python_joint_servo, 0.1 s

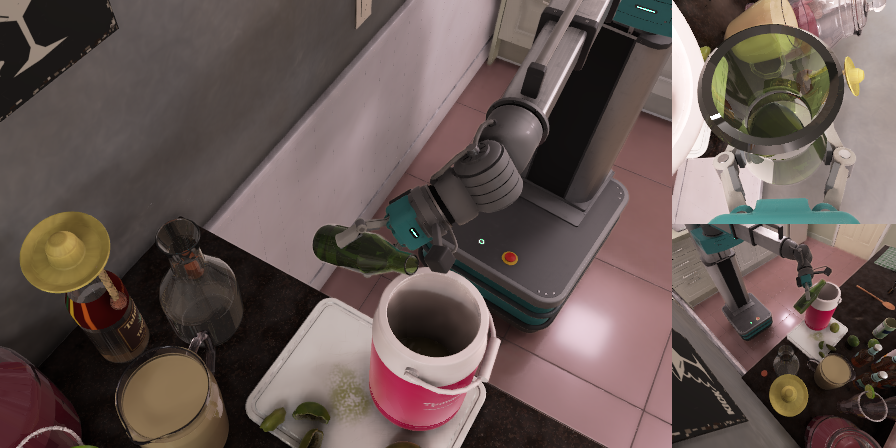R joints -9 124 168 -53 -48 -8, 961 25 284, 75 -48 -45, 18 -51 84, 52. Torso joints 793. Camera 1318 287 980, -45 -37 -82, -62 79 -1
arm.servo_j([-0.153, 0.124, 0.168, -0.917, -0.834, -0.133])
arm.gripper.move(0.052)
torso.move(0.793)

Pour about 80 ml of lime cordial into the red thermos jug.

arm.servo_j([-0.184, 0.127, 0.171, -1.036, -0.873, -0.137])
arm.gripper.move(0.042)
